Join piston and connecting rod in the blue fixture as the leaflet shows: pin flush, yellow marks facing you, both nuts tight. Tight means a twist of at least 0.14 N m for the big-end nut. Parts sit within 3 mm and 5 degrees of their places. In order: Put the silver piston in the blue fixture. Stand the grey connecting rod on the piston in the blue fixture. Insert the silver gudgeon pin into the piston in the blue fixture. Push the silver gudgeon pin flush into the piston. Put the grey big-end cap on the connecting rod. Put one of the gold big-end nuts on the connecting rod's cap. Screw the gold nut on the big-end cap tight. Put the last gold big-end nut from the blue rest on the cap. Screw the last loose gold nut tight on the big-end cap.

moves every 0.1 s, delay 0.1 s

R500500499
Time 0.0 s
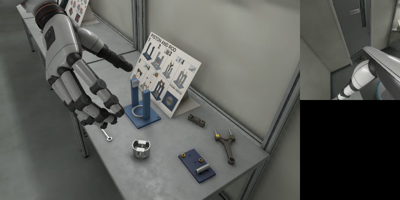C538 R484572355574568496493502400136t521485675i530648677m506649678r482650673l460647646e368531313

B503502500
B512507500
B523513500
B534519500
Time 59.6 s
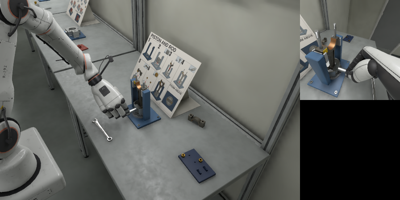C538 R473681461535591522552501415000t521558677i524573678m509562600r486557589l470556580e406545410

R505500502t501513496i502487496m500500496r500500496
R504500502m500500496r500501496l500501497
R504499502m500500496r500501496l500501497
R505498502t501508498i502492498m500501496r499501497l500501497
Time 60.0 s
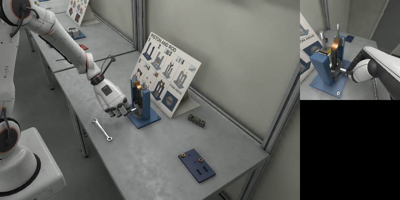C538 R474681462535591522552500415000t521558677i523573678m509562595r486557585l470557576e407546411

R505499502t501507498i501493498m500501499r499502499l500500499
R505499501i501494498m500500502r499501501l500500501
R505499501t500507498i500495498m500500504r500500503l500499503
R505499502m500500504r500500504l501499503
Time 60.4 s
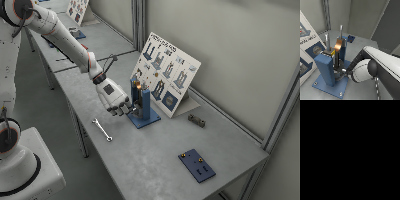C538 R477681463535591522552500415000t521557677i524574679m509562594r486559584l469558576e408547412

R505500502t501512496i502489496m500500501r500500501l501500501
R504499501t501514495i502486495m500500497r500501497l500501498
R504499501m500500496l500501497
R504499501m500500496r500501496l500501497
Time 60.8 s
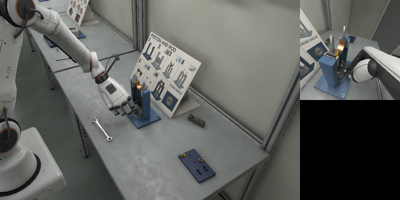C538 R479681464535591522552501415000t521559676i523574678m509562594r486559584l469558576e409547412

R503499501t502513496m500501497r500501497l500501497
Rm500501497r500501497
Rm500501498r499502498
Rt501509497i502490497
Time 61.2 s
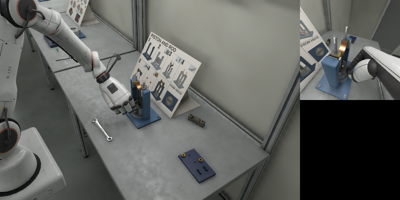C538 R480681465535591522552500415000t521559677i523574679m509564590r486560580l469559573e409548413

Rt501506498i501493498
R497498497t501505498i501494498m500500502r500499501l501500501
R492497494m500499504r500499503l501499503
R487494491t501507498i501493498m500499504r500499504
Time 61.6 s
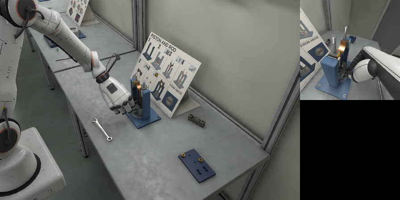C538 R477680463535591522552501415000t521558676i523574679m509563592r486560582l469558575e408547412

R485492490t501509498i501491497m500500501r500500501l501499501
R485487490t501510497i502490496m500501498r500501498l501501499
R483481489t501508497i501492497
R483478488t501512496i502488496m500500499r500500499
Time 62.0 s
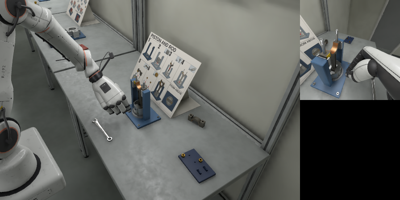C538 R471675460535591522552501415000t521558677i523574678m509564592r486561582l469559574e403542406

R485478489t502513496i503486495m500500499r500500499l500500499
R489484492m500500498r500500498
R495493496i502486495r500501498l500500499
hold
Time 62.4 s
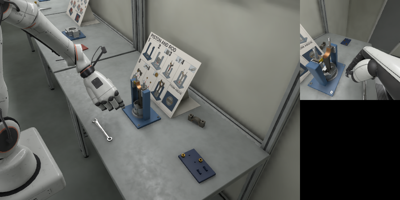C538 R466668457535591522552501415000t521559677i524574678m509564590r486561580l469559573e400538399

hold
hold
Rt502511497i502491497
Rt500493502i499512503m500500502
Rt500471504i497535504m500499507r500499502l501499502
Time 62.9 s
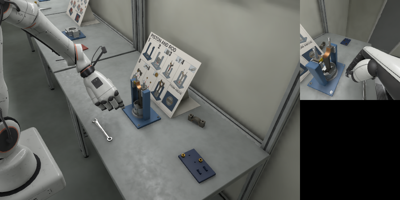C538 R466669457535591522552500415000t521556678i523581680m509564591r486561580l469559573e400539399

Rt496440502i496565499m500498512r500497508l501498505
Rt502448500i499553496m499499512r500497511l502496506
Rt502463496i501533495l500499505
Rt502478495i501516496m500500504r500499506l500499503
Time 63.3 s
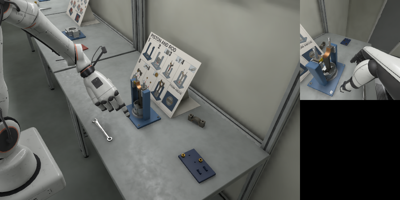C538 R466669457535591522552500415080t522498679i521636680m508562604r486558590l470556579e400539399

Rr500500503l500500502
Ri500509497r500500502l501500502
Rr500500501l501500502
Rl501500503
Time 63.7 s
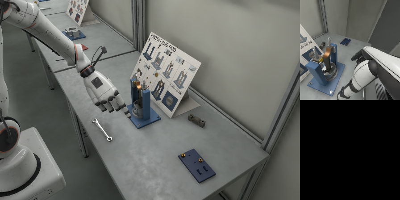C538 R466669457535591522552500415097t521484675i521644678m509562605r486557594l470555583e400539399

hold
Rl500500502
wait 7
R502499497t500503501i500501500
R511501489499496501500t500512501i500495500
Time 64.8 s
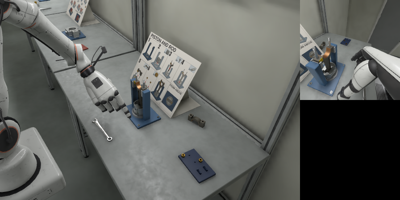C538 R467668457535591522552500415097t521485675i521644678m509562605r486557594l470555585e400539399

R523503479498493502500t500517501i500489500
R533504471498491503500t500514500i500488500
R540503467498490503500t500506500i500489500
R544503467497490503500t500512501i500489501m500500499r500500498l500500499
